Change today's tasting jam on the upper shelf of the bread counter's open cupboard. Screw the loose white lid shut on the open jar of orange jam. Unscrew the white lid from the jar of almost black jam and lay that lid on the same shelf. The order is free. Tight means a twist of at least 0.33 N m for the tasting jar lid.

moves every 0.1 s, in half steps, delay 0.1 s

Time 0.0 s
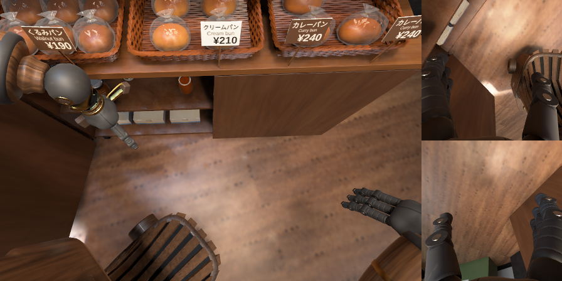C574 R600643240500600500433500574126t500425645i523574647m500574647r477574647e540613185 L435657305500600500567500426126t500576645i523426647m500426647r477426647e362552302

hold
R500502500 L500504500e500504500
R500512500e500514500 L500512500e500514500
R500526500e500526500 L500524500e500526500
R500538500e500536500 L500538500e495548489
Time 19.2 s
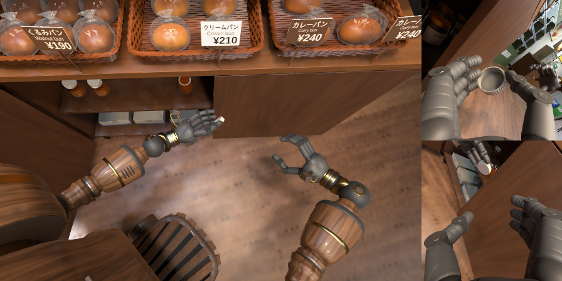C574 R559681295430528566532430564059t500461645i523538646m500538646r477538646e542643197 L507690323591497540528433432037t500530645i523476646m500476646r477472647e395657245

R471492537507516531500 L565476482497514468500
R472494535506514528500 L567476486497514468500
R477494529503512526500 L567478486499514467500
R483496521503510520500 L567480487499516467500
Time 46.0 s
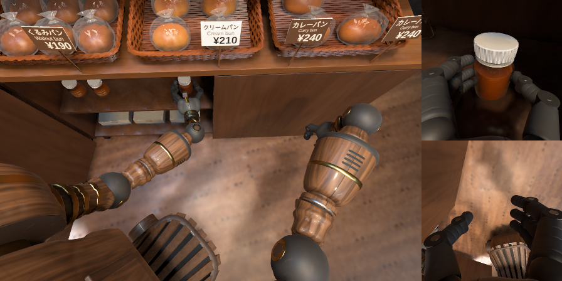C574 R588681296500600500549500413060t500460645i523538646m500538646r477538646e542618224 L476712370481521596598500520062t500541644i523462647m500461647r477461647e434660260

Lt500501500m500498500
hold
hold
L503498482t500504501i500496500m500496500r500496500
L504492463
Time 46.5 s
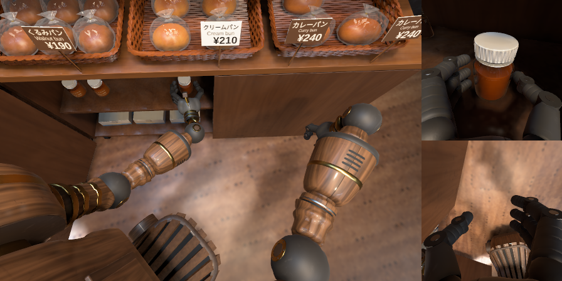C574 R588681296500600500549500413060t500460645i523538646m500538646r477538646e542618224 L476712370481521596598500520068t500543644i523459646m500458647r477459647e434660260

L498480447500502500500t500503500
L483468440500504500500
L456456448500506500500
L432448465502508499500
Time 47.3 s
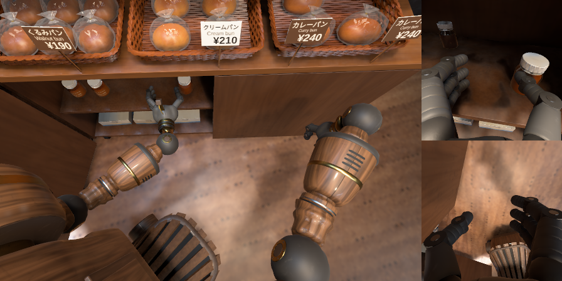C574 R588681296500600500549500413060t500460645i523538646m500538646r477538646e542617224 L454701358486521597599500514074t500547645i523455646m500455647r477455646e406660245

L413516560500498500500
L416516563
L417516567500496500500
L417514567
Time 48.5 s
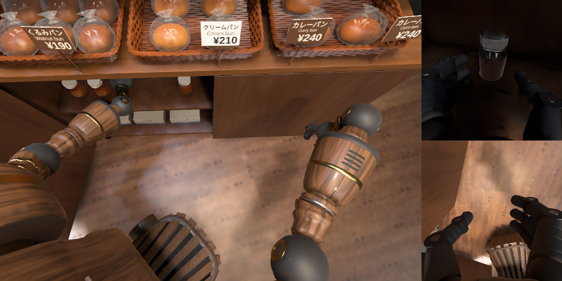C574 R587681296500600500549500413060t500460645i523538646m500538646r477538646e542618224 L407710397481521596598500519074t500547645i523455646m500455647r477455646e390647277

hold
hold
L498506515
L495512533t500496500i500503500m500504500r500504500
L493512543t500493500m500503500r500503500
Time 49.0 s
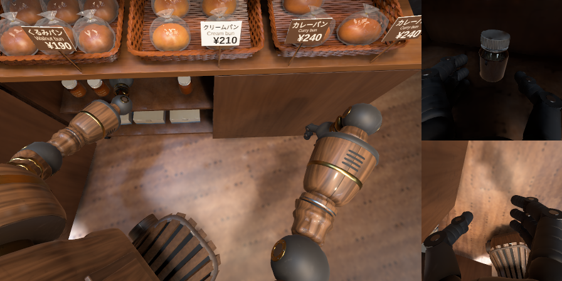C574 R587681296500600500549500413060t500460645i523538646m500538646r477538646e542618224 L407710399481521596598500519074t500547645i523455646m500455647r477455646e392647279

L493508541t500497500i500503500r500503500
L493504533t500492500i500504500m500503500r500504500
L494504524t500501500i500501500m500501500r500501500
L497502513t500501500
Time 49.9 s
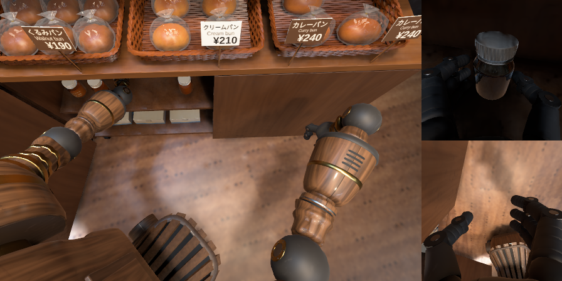C574 R587681296500600500549500413060t500460645i523538646m500538646r477538646e542618224 L405713409481521596598500519066t500542645i523459646m500459647r477459647e403646288

Lt500495500i500505500m500505500r500505500
Lt500495500i500505500m500505500r500505500
Lt500501500i500505500m500505500r500505500
Lt500501500i500505500m500501500r500501500
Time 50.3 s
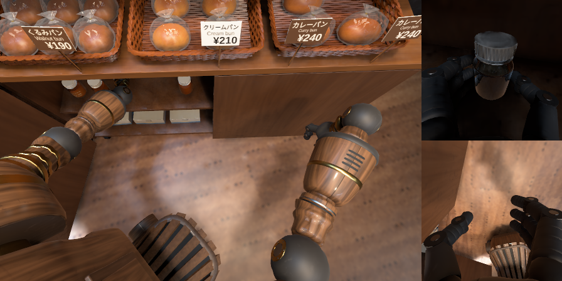C574 R587681296500600500549500413060t500460645i523538646m500538646r477538646e542618224 L405713409481521596598500519056t500538645i523465647m500464647r477465647e403646288

Lt500493499i500502499m500503499r500503499
Lt500478495i500508498m500509498r500509498
Lt500466490i500514497m500516497r500516497
L500498500t500463487i500517496m500519496r500518496
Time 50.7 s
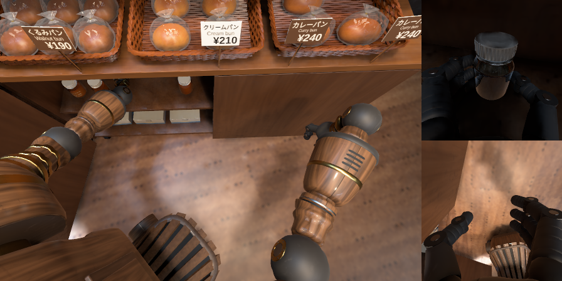C574 R588681296500600500549500413060t500460645i523538646m500538646r477538646e542618224 L405713409481521596598500519053t500536645i523467646m500466646r477467646e403646288

R500498500500506500500 L501492496i500519496m500520495r500520496
R500498500500514500500 L504484486500504500500m500521495
R500498500500522500500 L513480473502514499500
R499498498500526500500 L523482462502524499500
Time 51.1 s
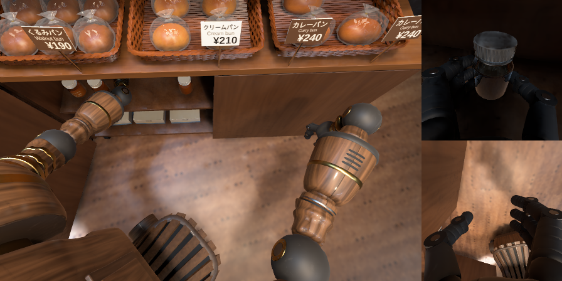C574 R588681296500600500542500409060t500460645i523538646m500538646r477538646e542617224 L406711407484521596599500517051t500535644i523467646m500466646r477467646e399646286

R499498498502530499500 L531484454500530500500
R500498500502534499500 L536486450500536500500
R500498500500536500500 L539488447500538500500
R500496500500536500500 L541490447500538500500
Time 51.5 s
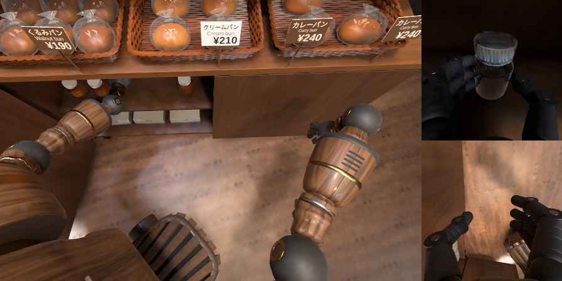C574 R588681296500600500519500402060t500460645i523538646m500538646r477538646e541618224 L414708397507521597600500493051t500535644i523467646m500467646r477467646e385644278

R499498498500534500500 L543492446502538499500
R499498498500534500500 L543492446502540499500
R502498499500534500500 L546494443500540500500
R500498500500534500500 L550494440500538500500
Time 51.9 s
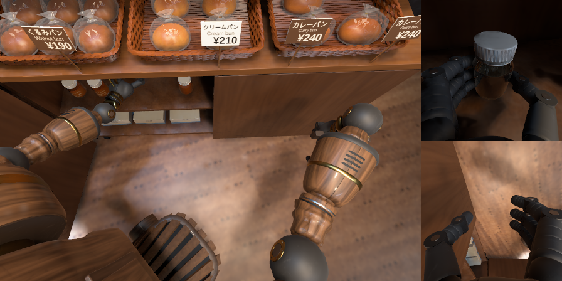C574 R588681296500600500492500400060t500460645i523538646m500538646r477538646e541618224 L424707385535521591593500464051t500535644i523467646m500467646r477467646e375640273

R500498500500530500500 L556496439500538500500
R500498500500524500500 L559496436500538500500
R502498499500518500500 L564496432500536500500
R501498498500514500500 L570498431500536500500
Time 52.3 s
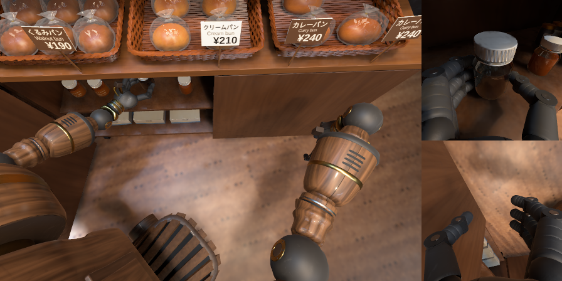C574 R588681296500600500471500404060t500460645i523538646m500538646r477538646e542618224 L437706370559521578580500440051t500535644i523467646m500467646r477467646e370637269

L574500429500536500500
R500500500500502500500 L578500430499534498500
L581500432499530498500
R500498500 L583502433500530500500
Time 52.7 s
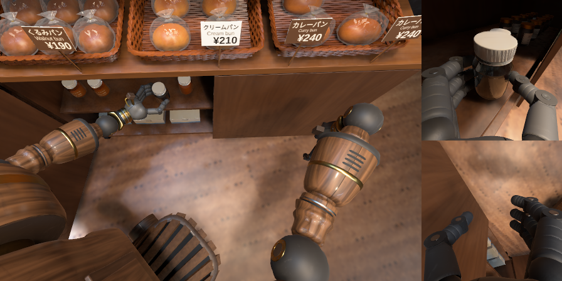C574 R588681296500600500466500406060t500460645i523538646m500538646r477538646e542618224 L454706354577521561562500422051t500535644i523467646m500467646r477467646e371639265

L584504435500528500500
L584504437500526500500
L587504440500524500500
L590506444500522500500
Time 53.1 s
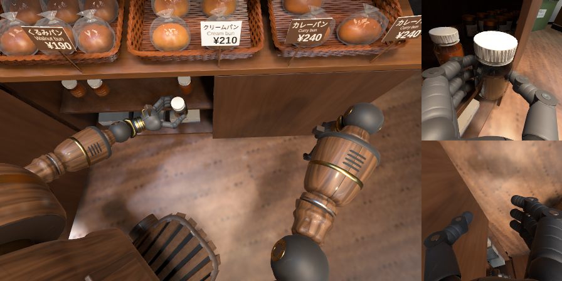C574 R588680296500600500467500406060t500460645i523538646m500538646r477538646e542618224 L473708340587521545546500411051t500535644i523467646m500467646r477467646e376645260

L593508447500522500500
L596508450498522501500
L599508454498520501500
L600506455500520500500
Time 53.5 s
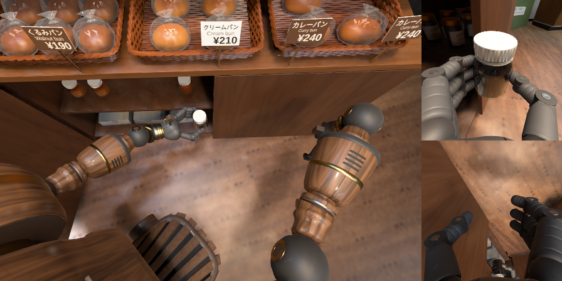C574 R588680296500600500467500406060t500460645i523538646m500538646r477538646e542618224 L493709328593521530531500405051t500535644i523467646m500467646r477467646e388653255

L601506459500520500500
L602506463500518500500
L604504465498516501500
L604504465498516501500
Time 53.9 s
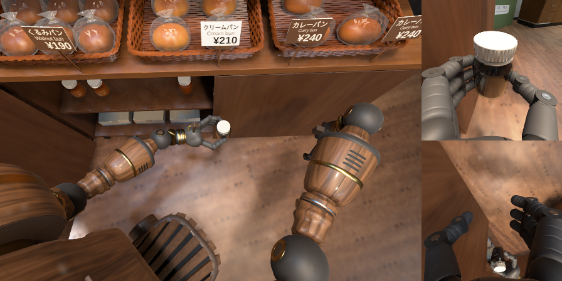C574 R588680296500600500467500406060t500460645i523538646m500538646r477538646e542618224 L516711318596520517518500402051t500535644i523467646m500467646r477467646e405659253

L603502467501518502500
L603500469501518502500
L604496471500516500500
L604494471500516500500
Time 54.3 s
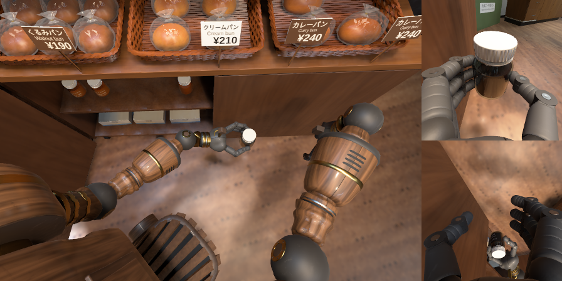C574 R588680296500600500467500406060t500460645i523538646m500538646r477538646e542618224 L539712311598521505505500400051t500535644i523467646m500467646r477467646e425662253

L602490471500516500500
L602484471500514500500
L602480471500514500500
L600476472501516502500
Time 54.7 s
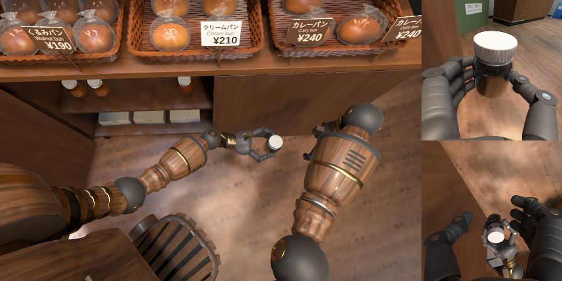C574 R588681296500600500467500406060t500460645i523538646m500538646r477538646e542618224 L562710304598520494494500400051t500535644i523467646m500467646r477467646e445659257

L592474474501514502500
L582474475500512500500
L565476480500510500500
L548478485500508500500
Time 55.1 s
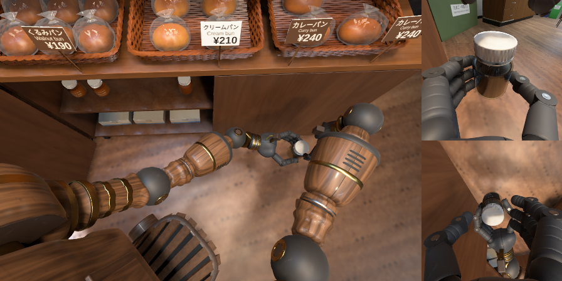C574 R588681296500600500467500406060t500460645i523538646m500538646r477538646e542618224 L582704298597520484483500401051t500535644i523467646m500467646r477467646e463652262

L524488491
hold
hold
hold
hold
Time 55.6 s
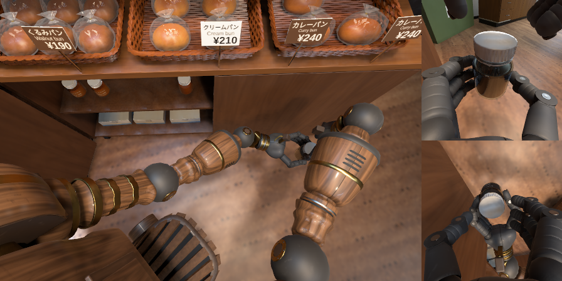C574 R588681296500600500467500406060t500460645i523538646m500538646r477538646e542618224 L587702296596520481481500402051t500535644i523467646m500467646r477467646e469649264

R499514498 L500498500
R497530497500498500500
R497532497
R499526498
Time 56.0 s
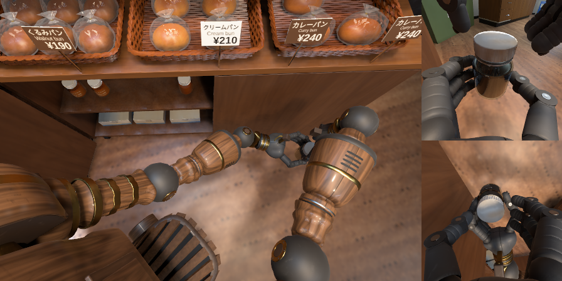C574 R587685296500600500467500405060t500460645i523538646m500538646r477538646e542618224 L587703296596521481481500402051t500535644i523467646m500467646r477467646e469649264

R500514500
R500506500
hold
hold
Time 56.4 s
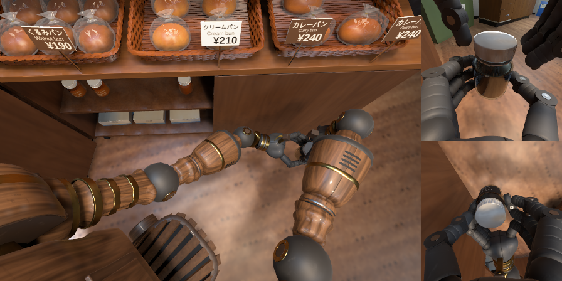C574 R587688296500600500467500405060t500460645i523538646m500538646r477538646e543617224 L587702296596521481481500402051t500535644i523467646m500467646r477467646e469649264

Rt500504500i500496500m500496500r500496500
Rt500505500i500495500m500495500r500495500
Rt500505500
Rt500505500i500495500m500495500r500495500
Rt500505500i500496500m500495500r500495500
Rt500505500i500496500m500495500
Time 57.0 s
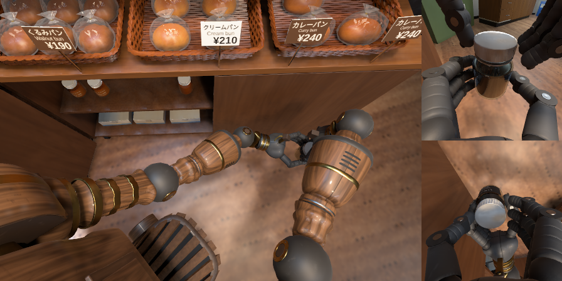C574 R588688296500600500467500405051t500464645i523533646m500533646r477533646e543617224 L587702296596521481481500402051t500535644i523467646m500467646r477467646e469649264

Rt500499500i500496500m500495500r500495500
Rt500499500i500496500m500495500r500495500
Ri500496500m500501500
Ri500496500m500501500r500495500
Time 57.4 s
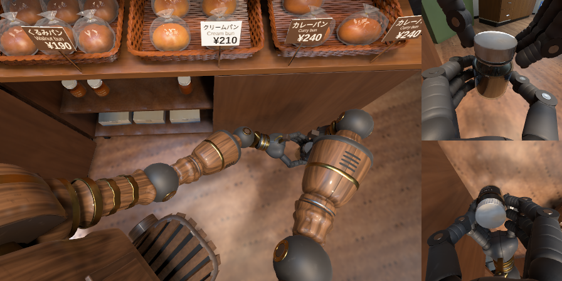C574 R588688296500600500467500405046t500465645i523529646m500529647r477528646e543617224 L587702296596521481481500402051t500535644i523468646m500467646r477467646e469649264

Ri500496500r500496500
Ri500496500r500496500
Ri500496500r500496500
Ri500496500r500496500
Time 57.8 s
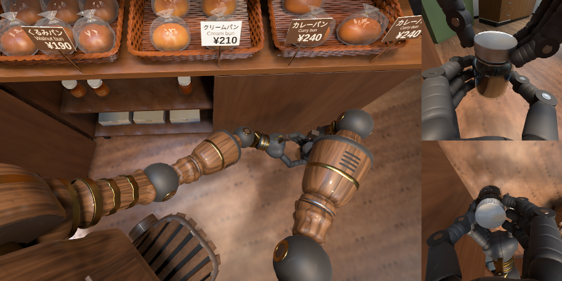C574 R588688296500600500467500405047t500465645i523524646m500530647r477523646e543617224 L587702296596521481481500402051t500535644i523468646m500467646r477467646e469649264

Ri500496500r500496500
Ri500496500r500496500
Ri500496500r500495500
Ri500496501r500501500
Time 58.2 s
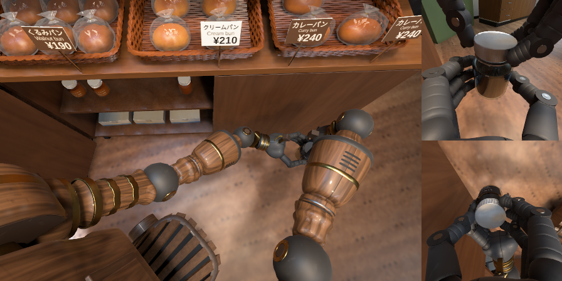C574 R587688296500600500467500405047t500465645i523519646m500530647r477519647e543617224 L587702296596521481481500402051t500535644i523467646m500467646r477467646e469649264

Ri500496501r500501500
Rt500501500i500501500m500499500r500499500
Rt500514497i500495498m500493499r500492498
Rt500522494i500491496m500489497r500488496
R500500500499498498500t500524493i500489496m500488497r500487496
R500498500499486498500t500524492i500488495m500487496r500487495
R500498500500472500500t500526492i500487495m500486497r500485495
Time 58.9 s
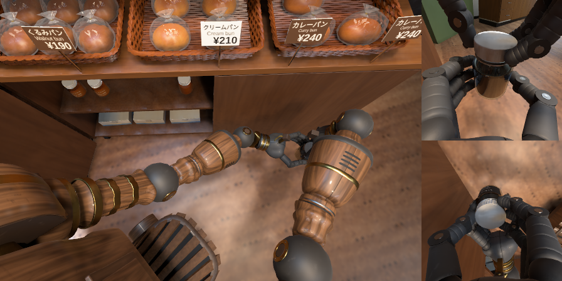C574 R588688296500600500468500405042t500468644i523517646m500528646r477517646e543617224 L587702296596521481481500402051t500535644i523468646m500467646r477467646e469649264

R500498500500460500500t500528491i500486495m500485496
R500498500502450499500t500531489i500484494m500483496r500484495
R500498500502436499500t500534487i500482493m500481495r500484494
R500498500500428500500 Lt500464487i500517497m500518497
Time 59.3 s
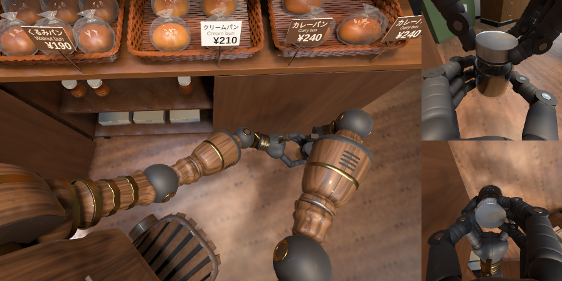C574 R588688296501600500495500400042t500468644i523517646m500528646r477515646e542617224 L587702297596521483483500402050t500535645i523469646m500468646r477468646e469649263

R498498501500448500500r500484493
R498498501
hold
hold
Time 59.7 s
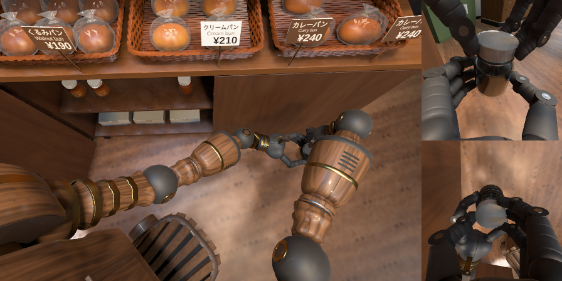C574 R588688295501600499528499404041t500468644i523517646m500528646r477516647e542618224 L586703296596521483483500402050t500535645i523469646m500468646r477468646e468649263

R499498502501458502500 L500498500498504501500
R498498501501426502500
R498498501502446501500
R498498501 L502498499
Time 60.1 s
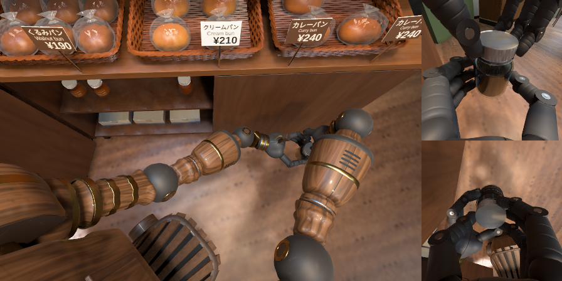C574 R588688296501600499553499415041t500468644i523516646m500528646r477516647e543617224 L586703296596521481481500402050t500535645i523468646m500467646r477468646e469649264

hold
hold
R498498501501456502500
R498498501501414502500
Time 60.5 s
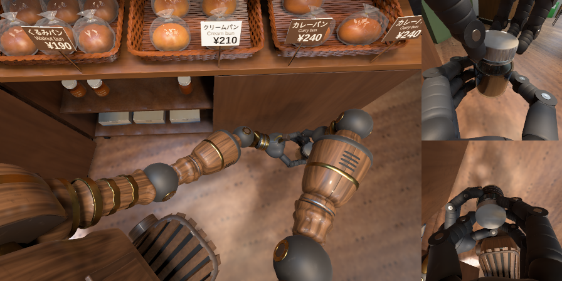C574 R588688296501600499560499420041t500468644i523516646m500528646r477516647e543617224 L586703296596521481481500402050t500535645i523468646m500467646r477468646e469649264

R498496501502402501500
R496498501502400501500
R496498499501398502500r500482492
R496496499501398502500
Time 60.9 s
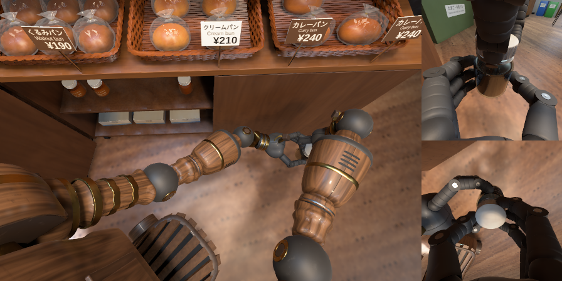C574 R588688296501600500597499478041t500469644i523516646m500528646r477516646e542617224 L586703296596521481480500402050t500535645i523468646m500467646r477468646e469649264

R496496499501398502500
R496498499499398502500
R498498499499398502500
R498496499499398502500
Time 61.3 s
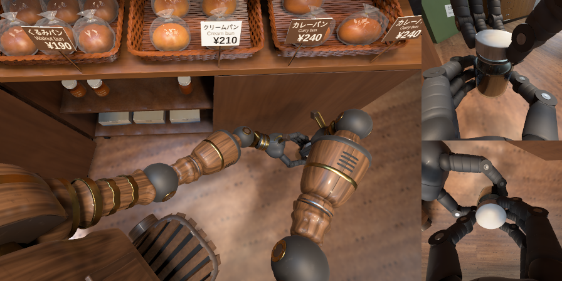C574 R588688296502600500585499552041t500469644i523516646m500528646r477517646e542618224 L586703296596521481480500402050t500535645i523468646m500467647r477468646e469649264

R497496497499400502500
R497498497499400502500
R497498497499398502500
R498498499499398502500
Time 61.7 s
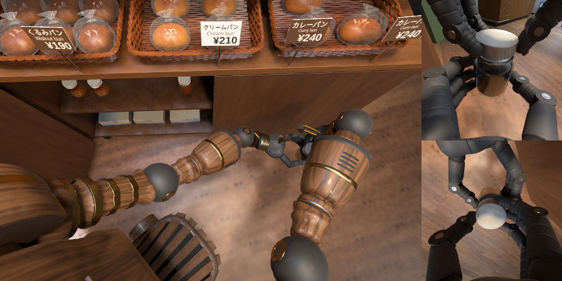C574 R588688296501600501525499597041t500469644i523516646m500528646r477517646e542618223 L586702296596521481480500402050t500535645i523468646m500467647r477468646e469649264

R499498498498398501500
R499496496498400501500
R497496497498400501500
R499498498498400501500
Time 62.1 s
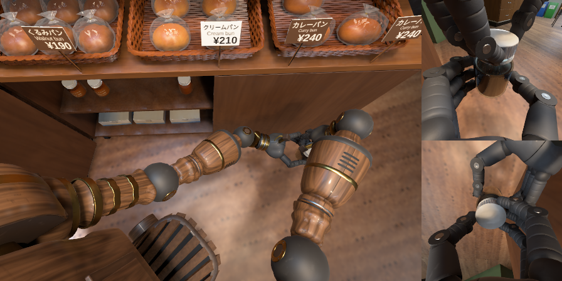C574 R588688296501600501450500587041t500469644i523516646m500528647r477517646e542618223 L587702296596521481480500402050t500535645i523468646m500467647r477468646e469649264

R499498498498400501500
R499496498498398501500
R499496498498398501500
R499498498498400501500
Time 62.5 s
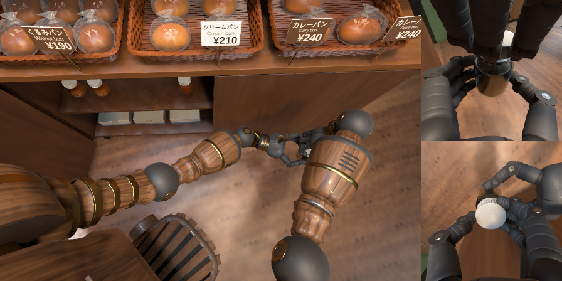C574 R588687296501600500404501527041t500469644i523516646m500528647r477517646e542618223 L587702296596521481481500402050t500535645i523468646m500467647r477468646e469649264

R499498498500400500500
R500498500500400500500
R500498500500402500500
R500494500500434500500
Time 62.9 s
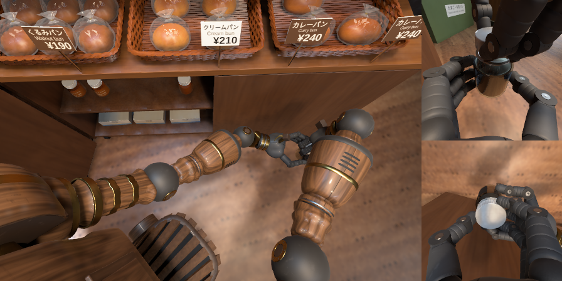C574 R588687296500600500412500453041t500469644i523516646m500528647r477517646e542618224 L587703296596521481481500402050t500535645i523468646m500467647r477468646e469649265

R499492498500474500500
hold
R498496501
hold
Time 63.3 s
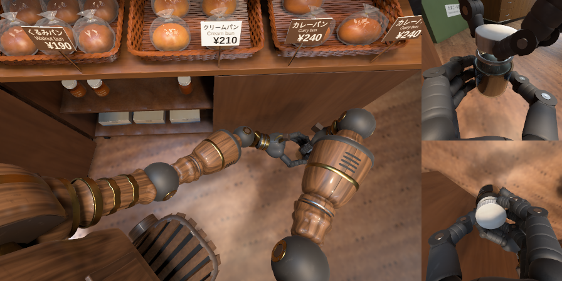C574 R588686296500600500430500429041t500469644i523516646m500528647r477517646e542618223 L587703296596521481481500402050t500535645i523468647m500467647r477468646e469649265

R500498500
hold
R500488500
R500476500
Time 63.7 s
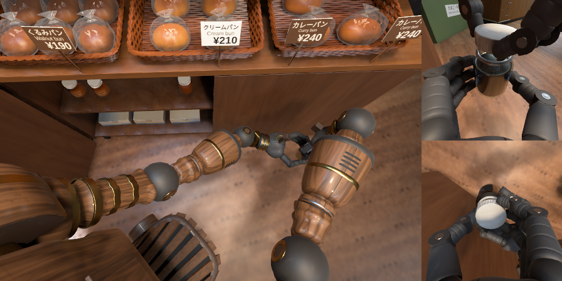C574 R588686296500600500430500429041t500469644i523516646m500528647r477517646e542618223 L587703296596521481481500402050t500535645i523468647m500467647r477468646e469649265

R498474499 L488506503500498500500
R499478498 L475518507500496500500
R500486500 L452524513500492500500
L430520517500488500500
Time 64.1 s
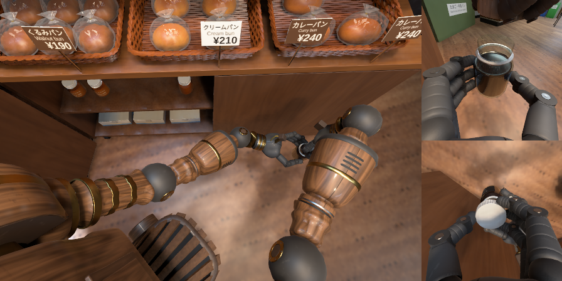C574 R588681296500600500430500429041t500469644i523516646m500528647r477517646e541619223 L583705298596521483483500402050t500535645i523468647m500467647r477468646e467650264

L411516523500486500500
R498498499i500482492m500480494r500482493 L404514527501486498500
L400514528501484498500
L399512526500484500500
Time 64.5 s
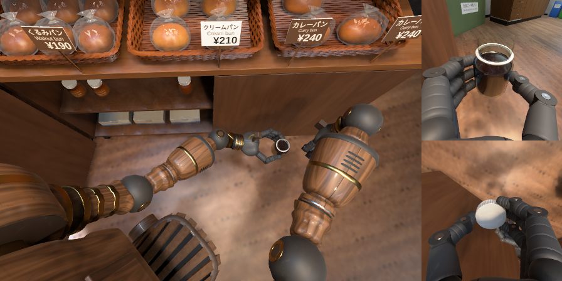C574 R587681296500600500430500429041t500469644i523516646m500528646r477517646e541619223 L563709304598521494493500400050t500535645i523468647m500467647r477468646e450658258

L399508526500484500500
R500498500500502500500 L400506528499484498500
R500498500500534500500 L400504528499484498500
R500498500500574500500 L400500528500484500500
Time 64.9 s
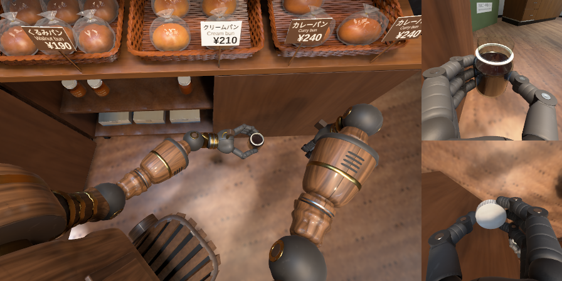C574 R588681296500600500427500432041t500469644i523516646m500528646r477517646e541619223 L540712310598521506506500400050t500535644i523468647m500467647r477468646e431662253

R500498500500594500500 L400496528500484500500
R500498500500600500500 L400494530502484499500
R499500498500600500500 L401494534501484498500t500465487i500519495m500520495r500520495
R499500498500598500500 L403492538499484498500
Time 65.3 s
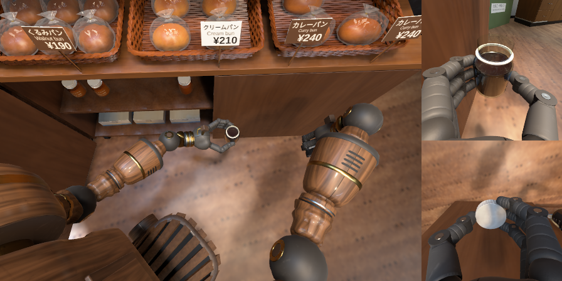C574 R588680296500600500400500497041t500469644i523516646m500528646r477517646e541618224 L518711317596521518518500402050t500535644i523468647m500467647r477468646e411661251

R500500500500600500500 L405490539500482500500
R500498500500600500500 L406490541500482500500
R500498500502598499500 L407492545500482500500
R500498500502598499500 L408490549502482499500
